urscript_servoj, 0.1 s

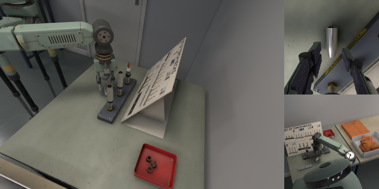R joints 52 104 -83 98 -75 94 92, 734 -6 65, 0 0 -100, 68 73 0, 41. Torso joints 617. Base. Camera 1074 -384 526, -26 65 -71, 86 49 14
servoj([0.8995, 1.8110, -1.4561, 1.7187, -1.3122, 1.6443, 1.5973])
rq_move(167)
set_torso([0.617])
set_base([0.000, 0.000, 0.0000])

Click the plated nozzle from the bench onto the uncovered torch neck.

servoj([0.9001, 1.8019, -1.4683, 1.7252, -1.3226, 1.6328, 1.6081])
rq_move(178)
